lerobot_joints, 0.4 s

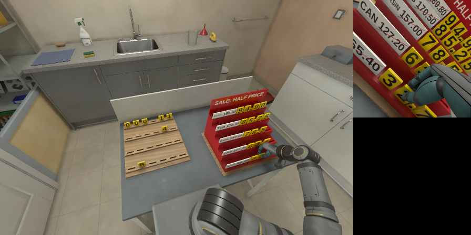R joints 135 102 92 100 -76 62 -41, 252 -399 65, 6 0 -100, 100 0 6, 3, tips 13 31 105, 18 46 106, 3 46 105. Torso joints 539. Base. Head -17 46. Camera 16 135 733, 67 -20 -72, -28 -96 0
{"j1.pos": 135.0, "j2.pos": 101.8, "j3.pos": 92.4, "j4.pos": 100.2, "j5.pos": -76.0, "j6.pos": 62.3, "j7.pos": -41.2, "grip.pos": 3, "thumb_x.pos": 12.7, "thumb_y.pos": 30.7, "thumb_z.pos": 105.1, "index_x.pos": 17.8, "index_y.pos": 45.6, "index_z.pos": 105.8, "middle_x.pos": 3.1, "middle_y.pos": 46.1, "middle_z.pos": 105.5, "t1.pos": 538.9, "forward.pos": 0.0, "left.pos": 0.0, "turn_left.pos": 0.0, "pan.pos": -16.5, "tilt.pos": 45.8}

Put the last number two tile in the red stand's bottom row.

{"j1.pos": 135.1, "j2.pos": 101.7, "j3.pos": 92.5, "j4.pos": 100.3, "j5.pos": -75.9, "j6.pos": 62.5, "j7.pos": -41.2, "grip.pos": 10, "thumb_x.pos": 12.6, "thumb_y.pos": 27.8, "thumb_z.pos": 105.5, "index_x.pos": 17.9, "index_y.pos": 49.1, "index_z.pos": 106.2, "middle_x.pos": 3.1, "middle_y.pos": 49.4, "middle_z.pos": 105.8, "t1.pos": 538.9, "forward.pos": 0.0, "left.pos": -0.1, "turn_left.pos": 0.0, "pan.pos": -16.6, "tilt.pos": 45.8}
